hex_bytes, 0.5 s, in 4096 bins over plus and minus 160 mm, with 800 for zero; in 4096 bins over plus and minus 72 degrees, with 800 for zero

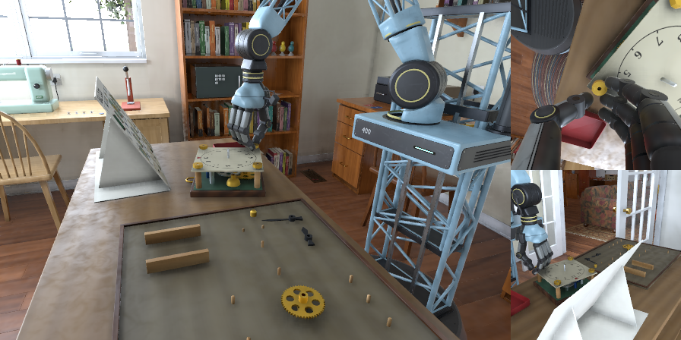R -5 295 972, 0 100 0, -78 0 -63, 10, tips 0 -16 174, 30 23 179, 0 17 178, -30 16 177. Base. Camera 396, 1 38 93, 100 -2 0

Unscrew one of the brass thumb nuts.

7F87F58048027FD1F3E768008008008007C87EE800800800800800800800800800
